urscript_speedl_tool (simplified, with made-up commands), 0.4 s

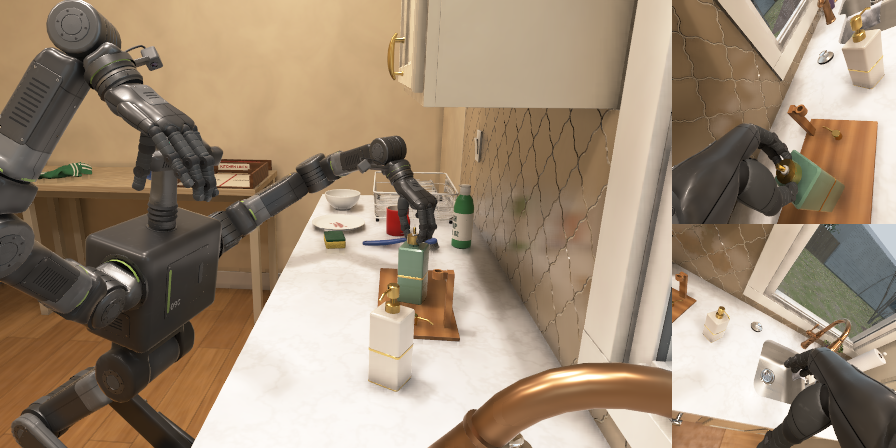R -223 147 666, 0 100 0, 94 0 -35, 96, tips 15 -12 123, 21 106 124, 4 106 125, -13 107 122, -28 104 102. L 189 371 1133, 2 100 -2, -64 3 77, 26, tips 14 -28 123, 23 -69 125, 6 -68 124, -10 -43 56, -22 -42 51. Base. Camera 546, 0 29 96, 100 0 0

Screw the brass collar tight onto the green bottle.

right: speedl(in_tool([-0.001, 0.001, 0.000, 0.00, 0.00, 0.00]), a=5)
right: rq_move(0)
right: set_thumb([0.000, 0.000, 0.000])
right: set_index([0.000, 0.000, 0.000])
right: set_middle([0.000, 0.000, 0.000])
right: set_ring([0.000, 0.000, 0.000])
right: set_little([0.000, 0.000, 0.000])
left: speedl(in_tool([-0.004, -0.001, -0.002, 0.00, 0.05, 1.71]), a=5)
left: rq_move(226)
left: set_thumb([-0.002, 0.012, 0.005])
left: set_index([-0.001, -0.006, 0.002])
left: set_middle([0.000, -0.007, 0.002])
left: set_ring([0.000, 0.000, 0.000])
left: set_little([0.000, 0.000, 0.000])
set_base([0.000, 0.000, 0.000])
